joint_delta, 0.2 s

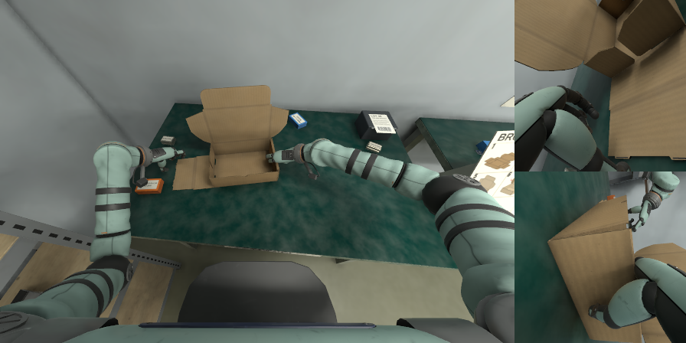R joints 56 47 -66 88 99 -25 -65, 552 -68 807, 53 20 -82, -9 98 18, 3, tips 10 38 103, 19 52 104, 4 55 105. L joints 20 21 15 101 75 -95 -23, 520 308 827, 25 4 -97, -67 72 -14, 40, tips 13 -2 102, 13 -73 98, 5 -36 63. Torso joints 234. Base. Head 0 49. Camera 139 1 1346, 55 0 -83, 0 -100 0

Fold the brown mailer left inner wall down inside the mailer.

R492496501497494507485497t507527484i498483493m500489495 L497498503490497510484491t500492490i500503495m500500500 B500500500
